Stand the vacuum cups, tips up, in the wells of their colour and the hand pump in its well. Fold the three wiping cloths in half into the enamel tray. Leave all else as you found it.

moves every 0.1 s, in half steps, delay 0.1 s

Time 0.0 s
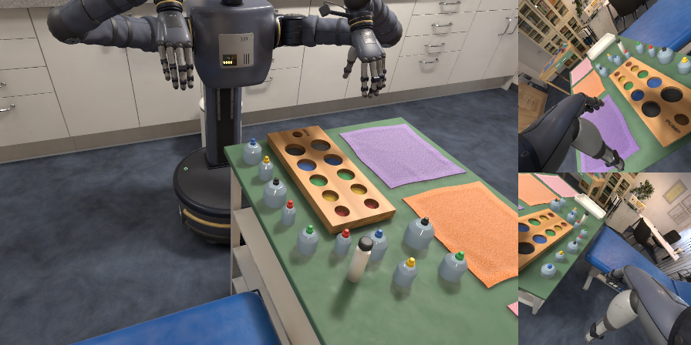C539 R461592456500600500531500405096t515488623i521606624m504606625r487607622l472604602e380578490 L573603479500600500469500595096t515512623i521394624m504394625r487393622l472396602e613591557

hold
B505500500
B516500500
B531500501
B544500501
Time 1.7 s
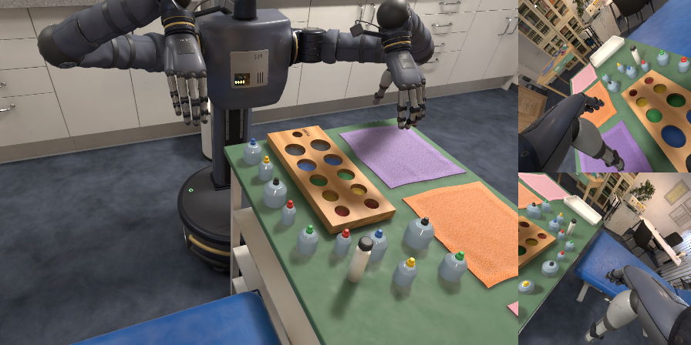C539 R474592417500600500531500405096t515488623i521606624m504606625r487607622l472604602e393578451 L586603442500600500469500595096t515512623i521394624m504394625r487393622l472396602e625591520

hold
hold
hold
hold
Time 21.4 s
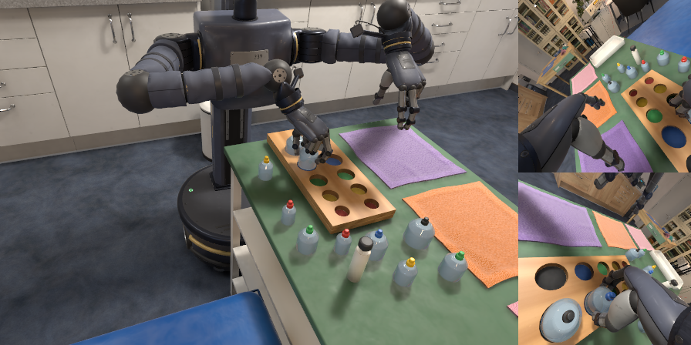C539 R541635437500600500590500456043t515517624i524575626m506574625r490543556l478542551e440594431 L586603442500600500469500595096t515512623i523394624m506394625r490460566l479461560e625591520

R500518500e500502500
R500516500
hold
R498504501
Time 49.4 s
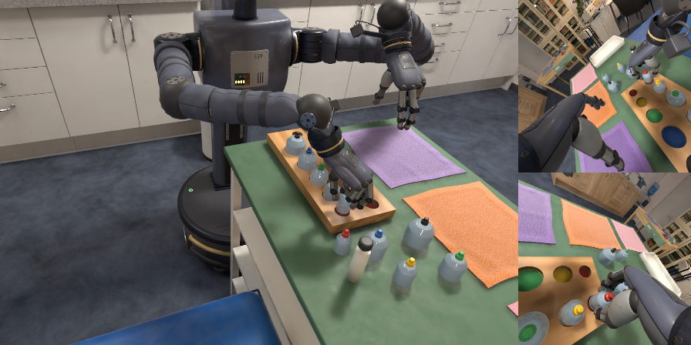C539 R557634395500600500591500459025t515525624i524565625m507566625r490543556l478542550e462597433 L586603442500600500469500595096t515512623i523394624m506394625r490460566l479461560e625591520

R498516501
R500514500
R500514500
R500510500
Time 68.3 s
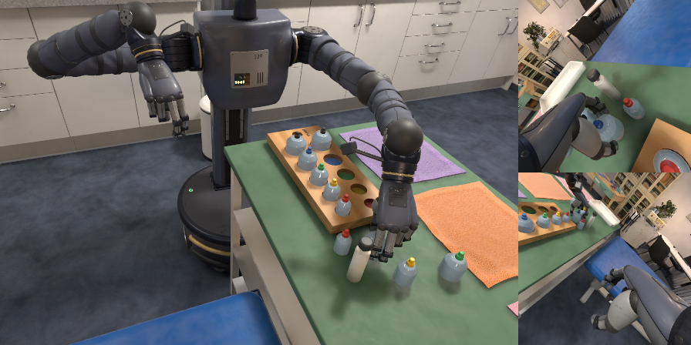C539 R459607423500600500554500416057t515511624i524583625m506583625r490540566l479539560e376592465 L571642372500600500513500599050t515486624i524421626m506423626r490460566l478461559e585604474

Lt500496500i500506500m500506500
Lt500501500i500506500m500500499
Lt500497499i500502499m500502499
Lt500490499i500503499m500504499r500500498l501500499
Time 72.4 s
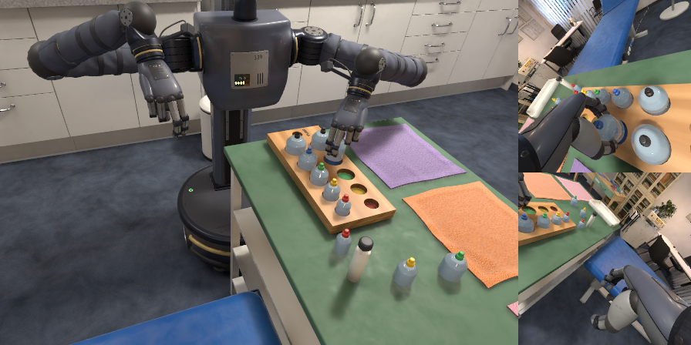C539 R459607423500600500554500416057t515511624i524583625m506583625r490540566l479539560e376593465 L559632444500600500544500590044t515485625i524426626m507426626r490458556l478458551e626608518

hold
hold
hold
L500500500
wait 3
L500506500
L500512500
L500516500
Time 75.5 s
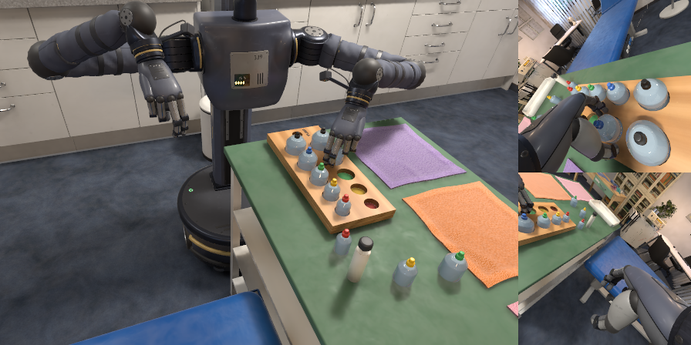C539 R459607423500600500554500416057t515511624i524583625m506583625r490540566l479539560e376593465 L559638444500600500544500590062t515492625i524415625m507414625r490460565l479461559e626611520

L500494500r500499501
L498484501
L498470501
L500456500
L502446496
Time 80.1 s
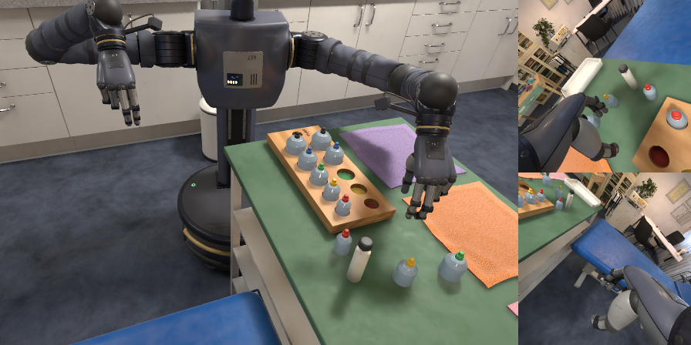C539 R432607433500600500534500406057t515511624i524583625m506583625r490540566l479539560e360594492 L586623384500600500508500600060t515490625i523416625m507416625r490460566l479461560e608601481

L552500533500492500500 B500500477
L550500532500492500500 B500500477
R502500499 L549500530500490500500 B500500478
L549500530500490500500 B500500479
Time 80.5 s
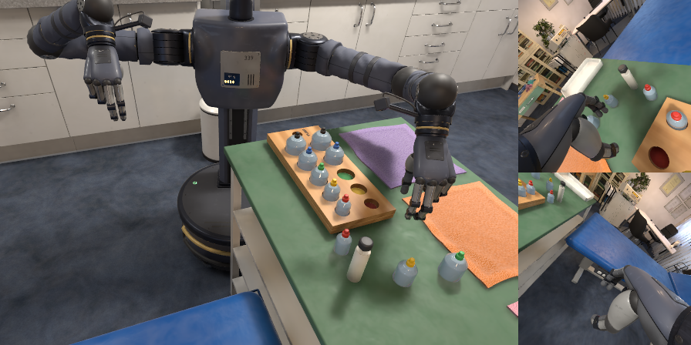C539 R424607437500600500527500404057t515511624i524583625m506583625r490540566l479539560e357594501 L586623384500600500508500600060t515490625i523416625m507416625r490460566l479461560e610602480

R503500498 L549500530500492500500 B500500480
R504500499500498500500 L548500529500492500500e524494534 B500500482
R506500498 L544498527500492500500 B500500483
L541498526500494500500 B500500484
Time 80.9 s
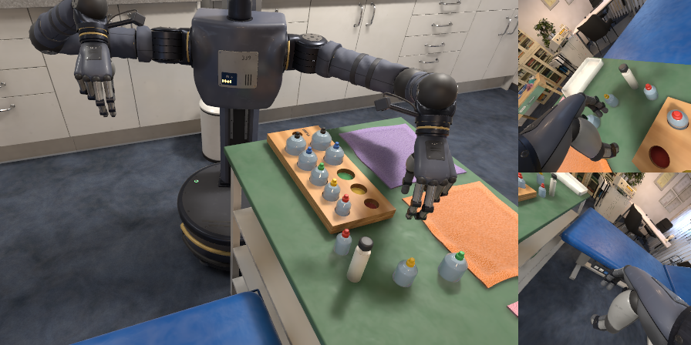C539 R418607441500600500522500402057t515511624i524583625m506583625r490540566l479539560e354594509 L587623385500600500507500600060t515490625i523416625m507416625r490460566l479461560e612602480

R503500498 L537502524503494500500 B500500486
R505500496500498500500 L534500521501494502500 B500500488
R506500495 L530498519500494500500 B500500490
R506500495 L526500517 B500500492
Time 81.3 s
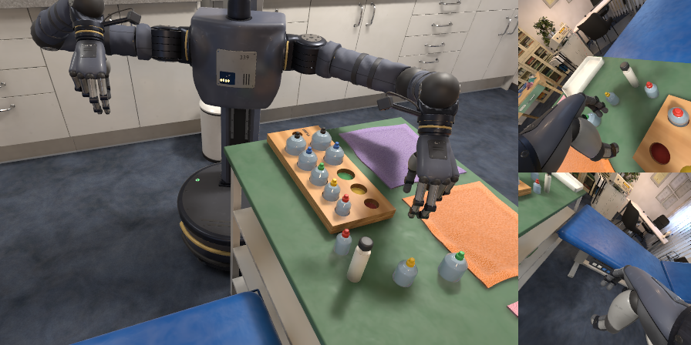C539 R414607444500600500519500402057t515511624i524583625m506583625r490540566l479539560e353593514 L588623386500600500506500600060t515490625i523416625m507416625r490460566l479461560e614602481

R506500495500498500500 L524500514500496500500 B500500494
R506500495 L519500511500496500500 B500500496
R508500497500498500500 L515500509
R508500497 L512500509500498500500
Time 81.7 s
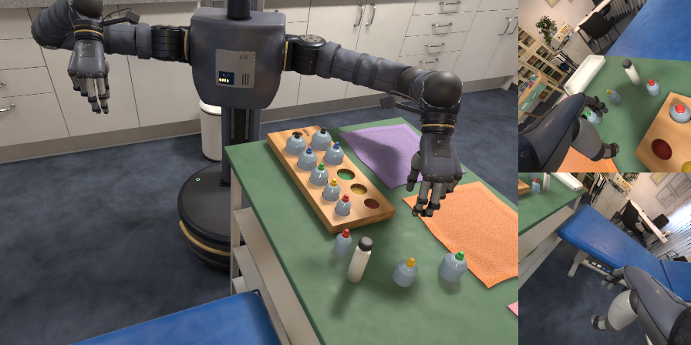C539 R413607444500600500518500402057t515511624i524583625m506583625r490540566l479539560e353593515 L590623387500600500505500600060t515490625i523416625m507416625r490460566l479461560e615602482

R505498496500498500500 L508500507500498500500
R503500498 L505500503
R502500499
hold
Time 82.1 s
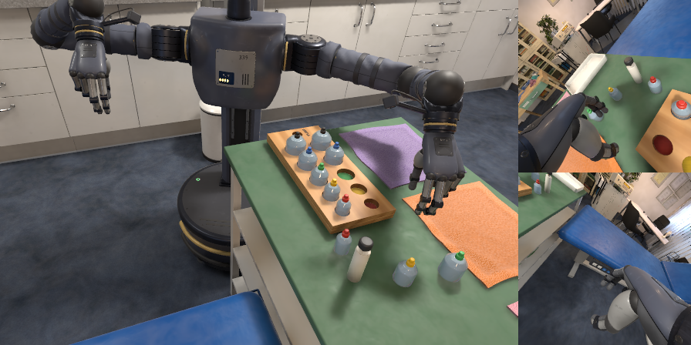C539 R414607443500600500519500402057t515511624i524583625m506583625r490540566l479539560e353593514 L592623388500600500504500600060t515490625i523416625m507416625r490460566l479461560e616603484

hold
L505502491500498500500
L512502480
L520504467500496500500
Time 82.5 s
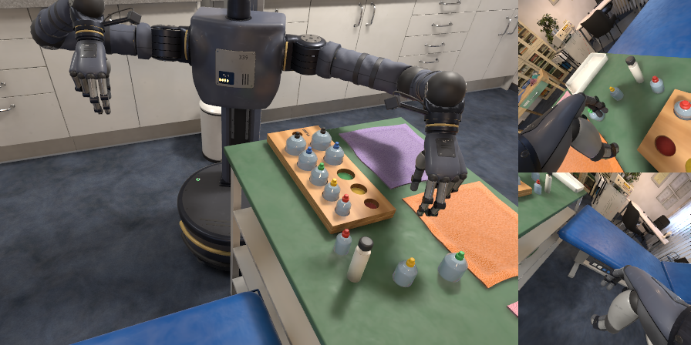C539 R414607443500600500519500402057t515511624i524583625m506583625r490540566l479539560e353592514 L593623387500600500503500600060t515490625i523416625m507416625r490460566l479461560e615603483

L525506457500494500500
L532508447500492500500
L536508439499490498500
L537508438499490498500
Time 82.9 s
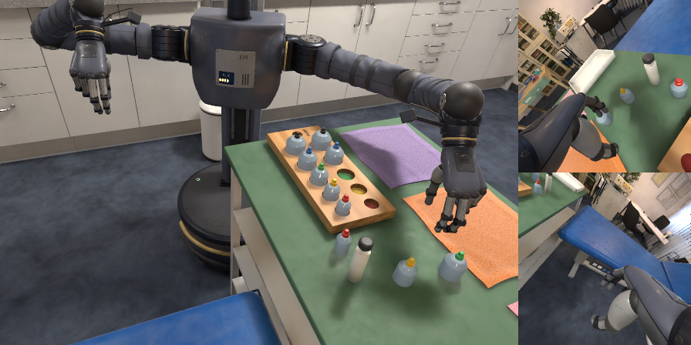C539 R414607443500600500519500402057t515511624i524583625m506583625r490540566l479539560e353592514 L599624376499600500498500600060t515490625i523416625m507416625r490460566l479461560e611602476

L537510438499490498500
L532514444499492498500
L527522453499492498500
L517534474
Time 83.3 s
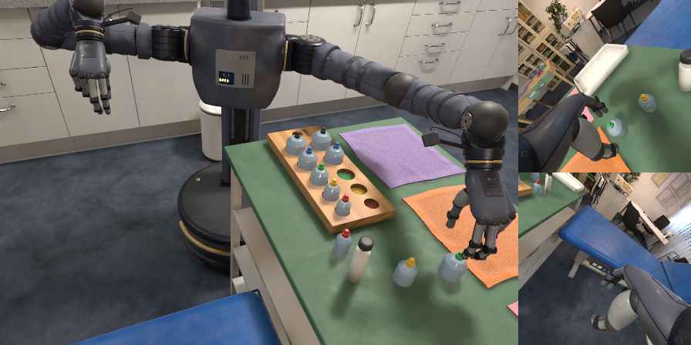C539 R414607443500600500519500402057t515511624i524583625m506583625r490540566l479539560e353592514 L607628363500600501492499600060t515490625i523416625m507416625r490460566l479461560e600600465

L507544489
L503548498
L500544500
L500534500
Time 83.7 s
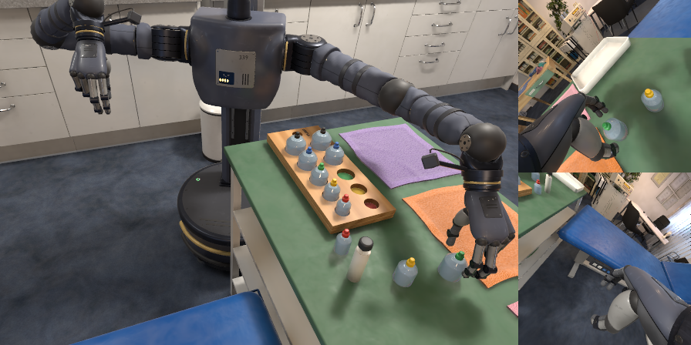C539 R415607443500600500519500402057t515511624i524583625m506583625r490540566l479539560e353592514 L608637361500600500490500600060t515490625i523416625m507416625r490460566l479461560e597603462

L500524500
L500514500
hold
hold
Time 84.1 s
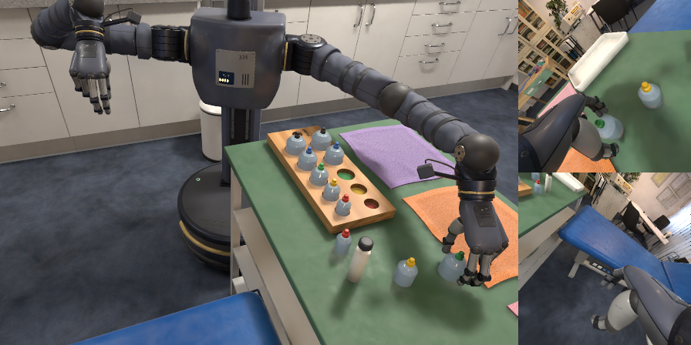C539 R414607443500600500519500402057t515511624i524583625m506583625r490540566l479539560e353592514 L609642361500600500490500599060t515490625i523416625m507416625r490460566l479461560e598606463

Lt500496500i500504500m500504500
Lt500495500i500505500m500505500
Lt500495500i500505500m500505500
Lt500496500i500505500m500505500
Lt500496500i500505500m500505500
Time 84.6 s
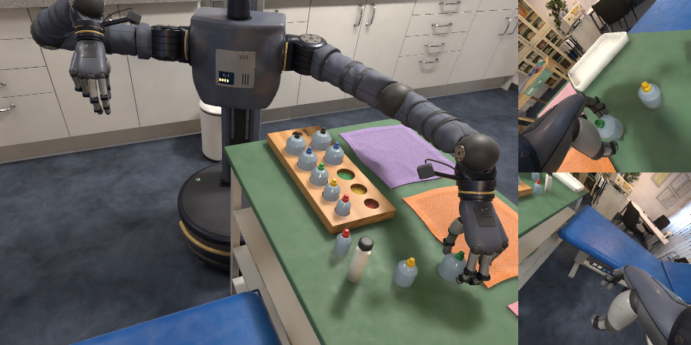C539 R414607443500600500519500402057t515511624i524583625m506583625r490540566l479539560e353592514 L608642361500600500490500599051t515486625i523420626m506421625r490460566l479461560e598606463

Lt500496500i500505500m500505500
Lt500496500i500505500m500505500
Lt500496500i500505500m500505500
Lt500500499i500501500m500505500
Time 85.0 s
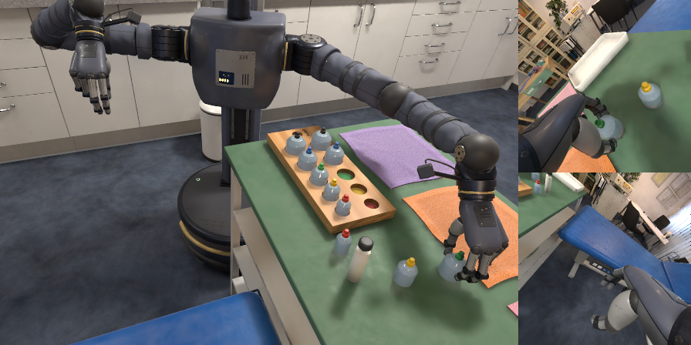C539 R414607443500600500519500402057t515511624i524583625m506583625r490540566l479539560e353592514 L608642361500600500490500599041t515482625i523426626m506427625r490460566l479461560e598606463

Lt500496499i500502499m500501499
Lt501489498i500504499m500503498r500500498l500500498
Lt501484498i499506499m500505498r500500497l501500497
Li499507499r500500497
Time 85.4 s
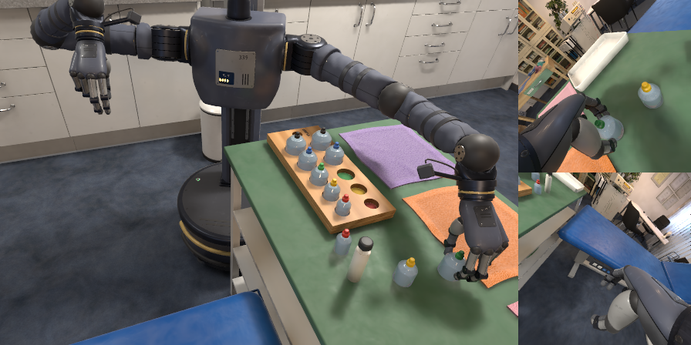C539 R414607443500600500519500402057t515511624i524583625m506583625r490540566l479539560e353592514 L608642361500600500490500599039t515482624i524427625m506428625r490460566l479461559e598606463

Lt501485497i499508498m500507498r500500497l501499497
Lt501486497r500500497
Lr500500497l500500498
Li499508499r500500497l500500498
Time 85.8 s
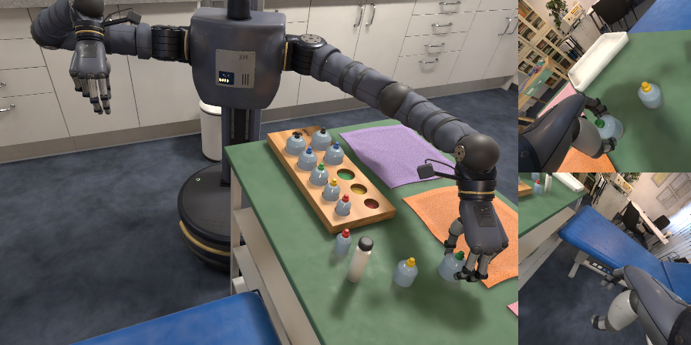C539 R414607443500600500519500402057t515511624i524583625m506583625r490540566l479539560e353592514 L608642361500600500490500599037t515480624i524428625m507428625r490460562l479460556e598606463

L500498500
L500488500r500499497l500499498
L500476500
L500464500
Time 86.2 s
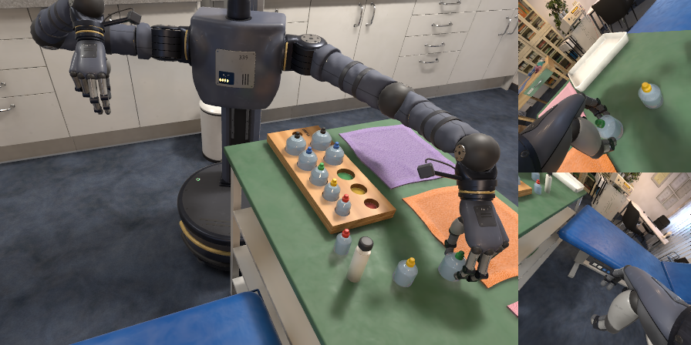C539 R414607443500600500519500402057t515511624i524583625m506583625r490540566l479539560e353592514 L608641361500600500490500599037t515480624i524428625m507428625r490459559l479460553e598606463

L498452501r499499499l500499498
L496442508e502468503
L491442517500502500500
L480462539500508500500r500499499
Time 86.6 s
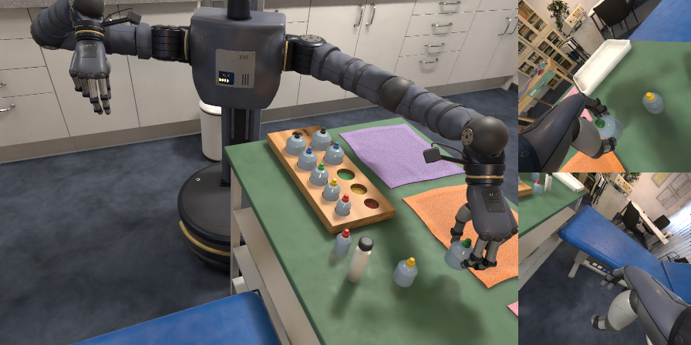C539 R414607443500600500519500402057t515511624i524583625m506583625r490540566l479539560e353592514 L608631361500600500490500600037t515480624i524428625m507429625r490458557l478459551e597601462

L469484558501514502500
L466496567501516502500
L463500570500516500500
L460500569501516502500
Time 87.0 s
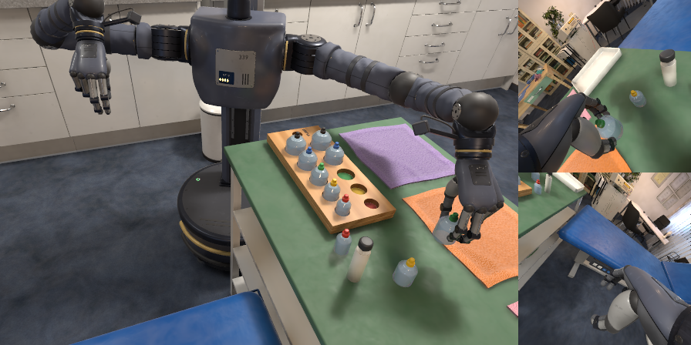C539 R415607443500600500519500402057t515511624i524583625m506583625r490540566l479539560e353592514 L602626373500600500499500600037t515480624i524428625m507429625r490457556l478458551e607602472

L462500568501516502500
L462500568501516502500
L461500567501516502500
L459502565501516502500
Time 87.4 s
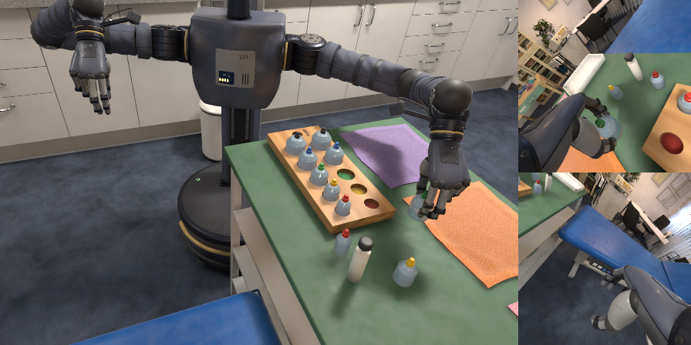C539 R414607443500600500519500402057t515511624i524583625m506583625r490540566l479539560e353592514 L594626388501600500510500599037t515480624i524428625m507429625r490457556l478458551e616604484

L459500565501516502500
L458500566501516502500
L457500565501516502500
L455500563501516502500
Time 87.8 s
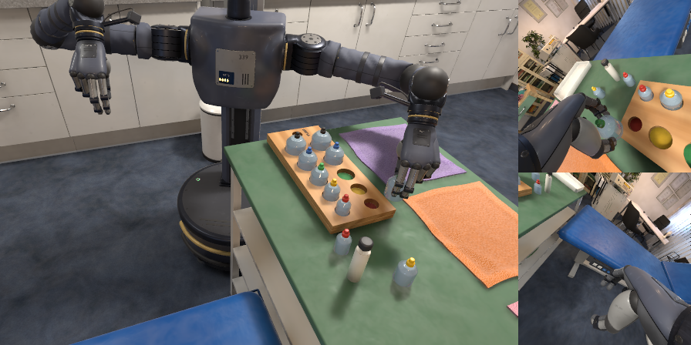C539 R414607443500600500519500402057t515511624i524583625m506583625r490540566l479539560e353592514 L585626402500600500522500597037t515480624i524428625m507429625r490457556l478458551e621604495

L454500561500516500500
L456500560500516500500
L456500560501516502500
L457500559501516502500
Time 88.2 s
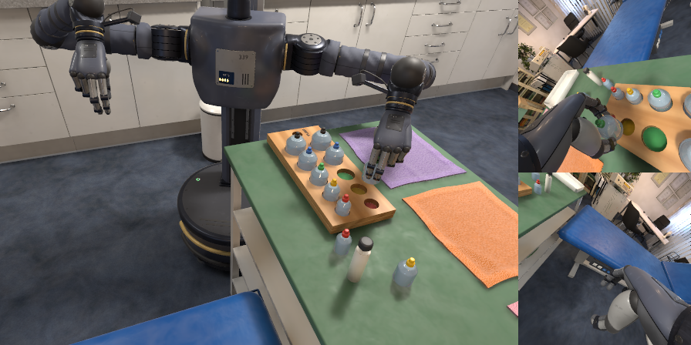C539 R414607443500600500519500402057t515511624i524583625m506583625r490540566l479539560e353592514 L575626416500600499534501594037t515480624i524428625m507429625r490457556l478458551e624603503

L460504557501514502500
L471516541500510500500
L485530522
L493532508503502500500
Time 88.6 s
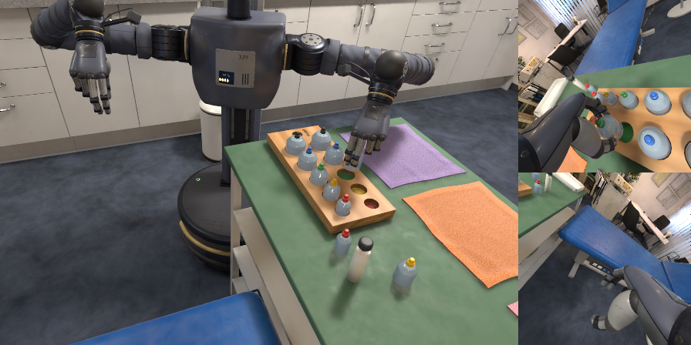C539 R414607443500600500519500402057t515511624i524583625m506583625r490540566l479539560e353592514 L567627428500600499543501590037t515480624i524428625m507429625r490457556l478458551e626602509

L498524501
hold
hold
hold
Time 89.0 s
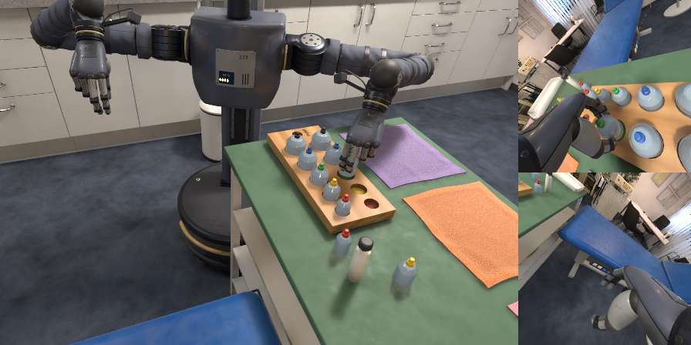C539 R414607443500600500519500402057t515511624i524583625m506583625r490540566l479539560e353592514 L566633429500600500544500590037t515480624i524428625m507429625r490457556l478458551e626603511

L500500500
L500502500
L500506500
L500512497
L500516497
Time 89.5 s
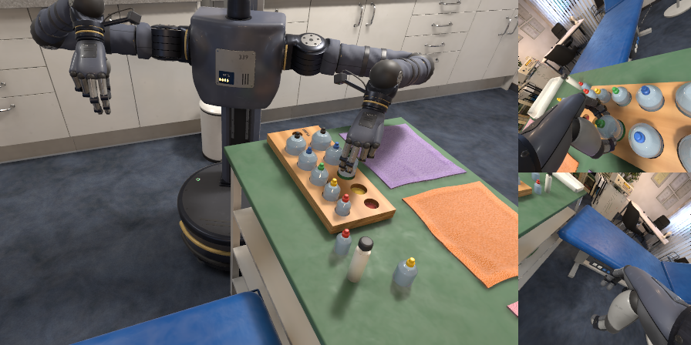C539 R414607443500600500519500402057t515511624i524583625m506583625r490540566l479539560e353592514 L566633429500600500544500590037t515480624i524428625m507429625r490457556l478458551e626603511

L500518500
L498518501
L498514501
L500508500
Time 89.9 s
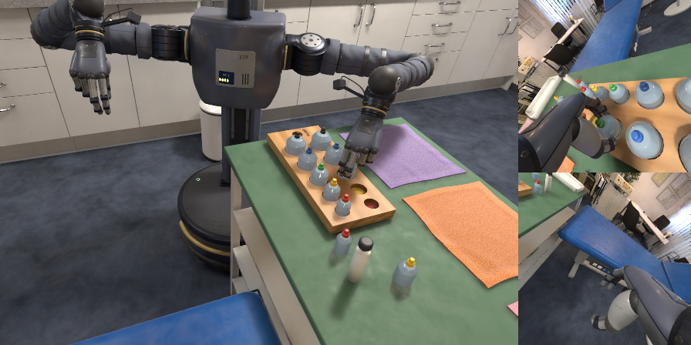C539 R414607443500600500519500402057t515511624i524583625m506583625r490540566l479539560e353592514 L566637429500600500544500590037t515480624i524428625m507429625r490457556l478458551e626603511

hold
hold
Lt502489498i499506499m499505499
Lt500496500i500502500m500502500
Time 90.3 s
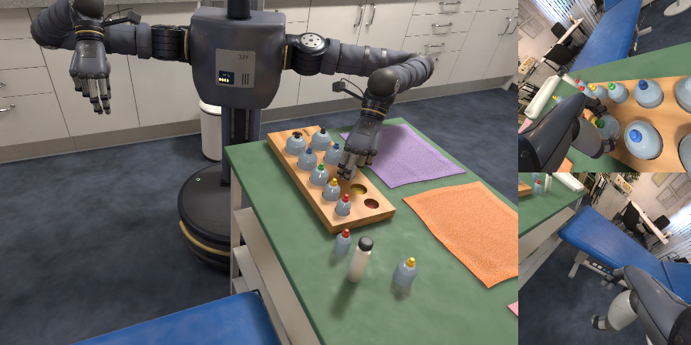C539 R414607443500600500519500402057t515511624i524583625m506583625r490540566l479539560e353592514 L566638429500600500544500590037t515480624i524428625m507429625r490457556l478458551e626603512

Lt500501500i500499500m500499500
Lt500502500i500498500m501498500
Lt500503500i500497500m500496500
Lt500504500i500496500m500496500
Lt500506500i500493500m500492500r500500503l500501504
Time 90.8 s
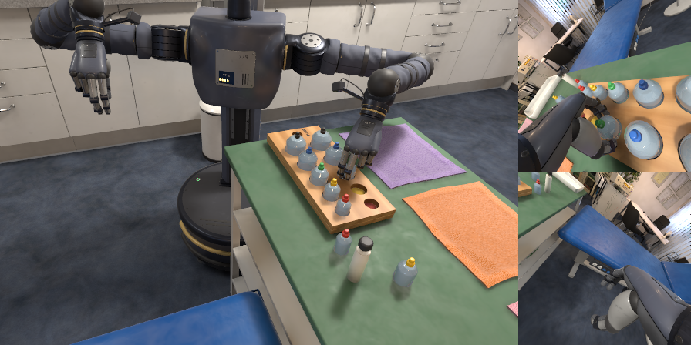C539 R414607443500600500519500402057t515511624i524583625m506583625r490540566l479539560e353592514 L566638429500600500544500590043t515483624i524425626m507426625r490457556l478458551e626603512

Lr500501504l500501503
Lr500502507l501502505
Lt500501500r500501504l500500503
Lr500499503l500500503
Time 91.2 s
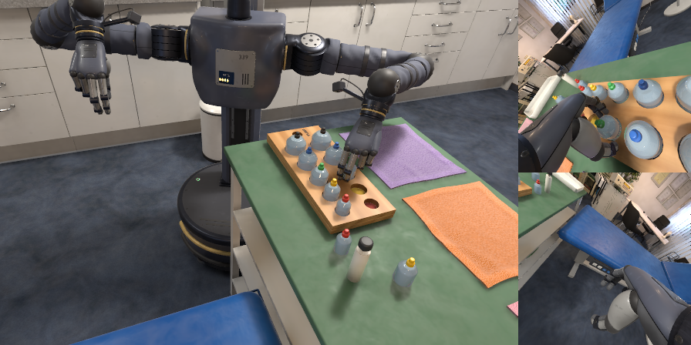C539 R414607443500600500519500402057t515511624i524583625m506583625r490540566l479539560e353592514 L566638429500600500544500590055t515489624i524419626m507418625r490459561l478460554e626603512

Lr500500502l500500502
Lr500501503
Ll500500501
Ll500500501
L500498500
L500490500
